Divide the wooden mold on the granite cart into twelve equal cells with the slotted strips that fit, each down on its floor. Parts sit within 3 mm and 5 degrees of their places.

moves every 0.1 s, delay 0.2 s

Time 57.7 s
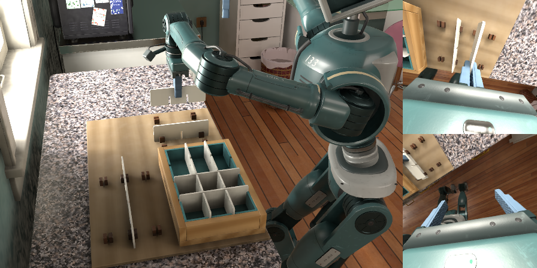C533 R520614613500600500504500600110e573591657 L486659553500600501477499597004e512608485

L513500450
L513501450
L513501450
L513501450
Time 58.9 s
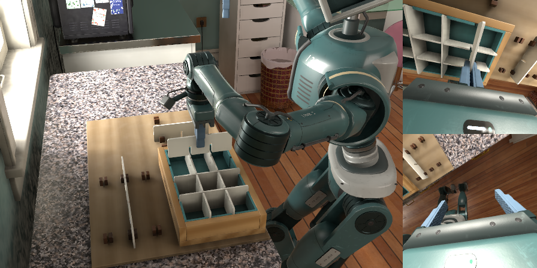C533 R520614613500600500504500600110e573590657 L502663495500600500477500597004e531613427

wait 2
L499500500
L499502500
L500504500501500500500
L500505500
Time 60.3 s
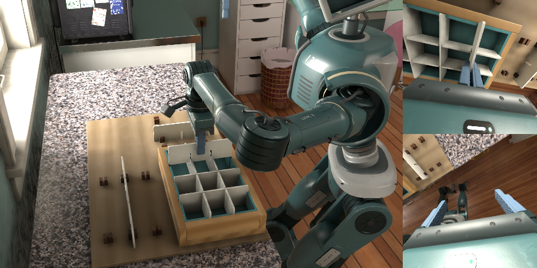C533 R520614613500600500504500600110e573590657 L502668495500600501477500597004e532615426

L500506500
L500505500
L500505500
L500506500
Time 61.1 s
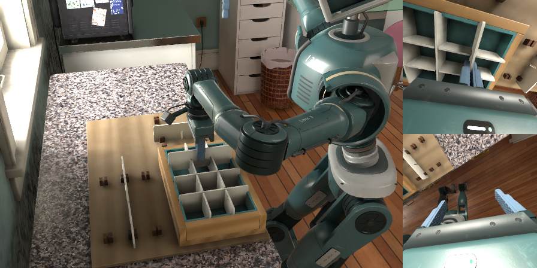C533 R520614613500600500504500600110e573590657 L502673495500600501477499597004e531618426

L500506500
L500505500
L500505500
L500506500
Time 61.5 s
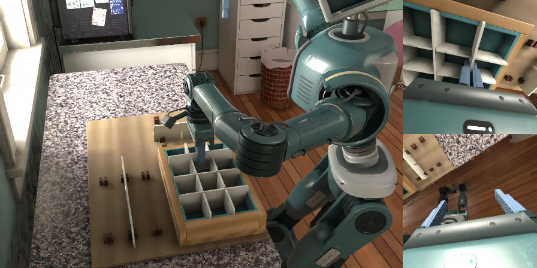C533 R520614613500600500504500600110e573590657 L502675495500600501477500597004e531619426

L500506500
L500505500
hold
hold
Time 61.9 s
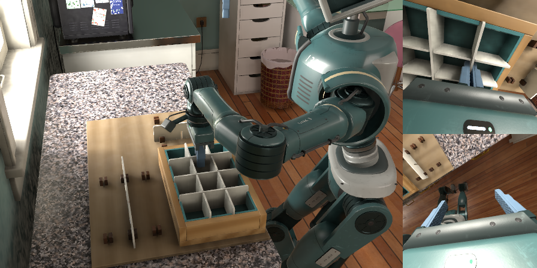C533 R520614613500600500504500600110e573590657 L502678495500600501477499597004e531620426

hold
L500501500500500500511
hold
hold
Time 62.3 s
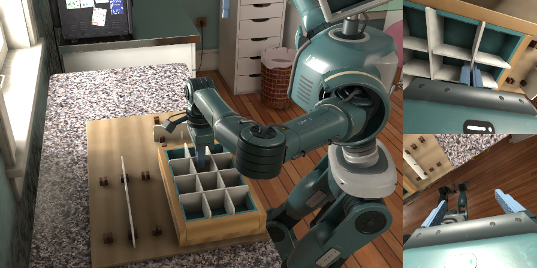C533 R520614613500600500504500600110e573590657 L502678495499600500477499597004e531620426

hold
L500494500500500499514
L500483500e501490501
L500469500e502483502
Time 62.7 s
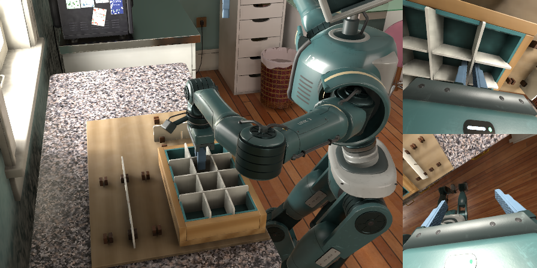C533 R520614613500600500504500600110e573590657 L502678495500600500476499597019e531620426

L501457501
L504450502
L508451503
L510457504
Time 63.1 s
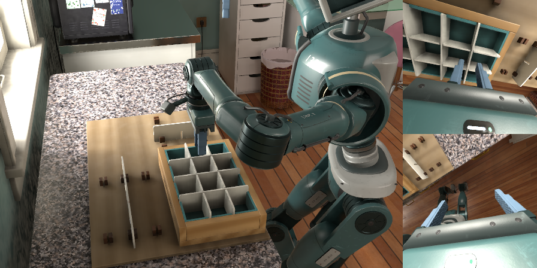C533 R520614613500600500504500600110e573590657 L503663495500600501477499597029e532614426

L508469503
L505482502
L502493501
hold
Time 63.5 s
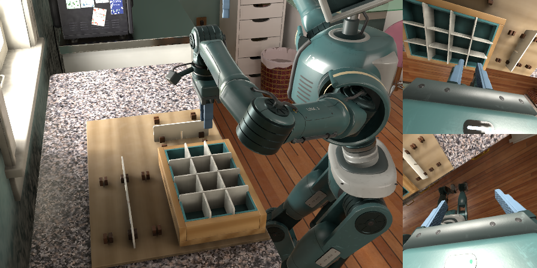C533 R520614613500600500504500600110e573590657 L506646497500600500477500597029e533607428

hold
hold
hold
hold
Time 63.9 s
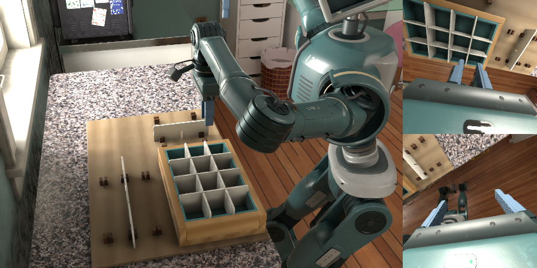C533 R520614613500600500504500600110e573590657 L507645497500600500477500597029e532606428

hold
hold
hold
hold
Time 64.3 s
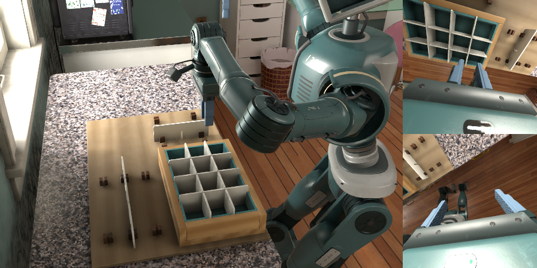C533 R520614613500600500504500600110e573590657 L507645497500600500477500597029e532606428

done
